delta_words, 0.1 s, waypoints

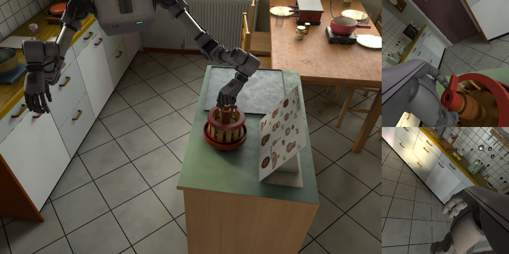R -609 761 986, 0 100 0, 10 0 -99, 60, tips 15 9 125, 24 84 126, 5 84 125, -14 84 121, -36 84 110. L 146 913 1143, 0 99 -14, 89 6 46, 30, tips 16 -16 124, 23 -77 126, 5 -44 71, -11 -40 64, -27 -38 57. Base. Camera 1929, -2 67 74, 100 3 0

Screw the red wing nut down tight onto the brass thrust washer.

R away 1 close 1t500500500i500500500m500499500r500499500l500500500 L near 1 tipaway 0 open 8t499504500i501496500m500500502r500500500l500501501 B500500500
